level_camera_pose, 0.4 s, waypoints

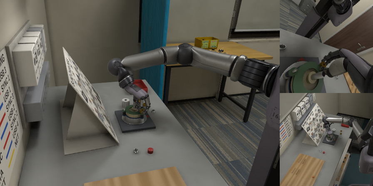R 25 474 823, 11 99 -7, 84 -13 -53, 11, tips 12 27 104, 20 52 105, 5 51 105, -8 37 47. Base. Camera 546, 2 43 90, 100 -4 0
R506618456511599493584487447011t500500500i500500500m500500500r500500500 B500500500

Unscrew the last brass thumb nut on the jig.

R506617456509599491568487428018t500496500i500504501m500503500
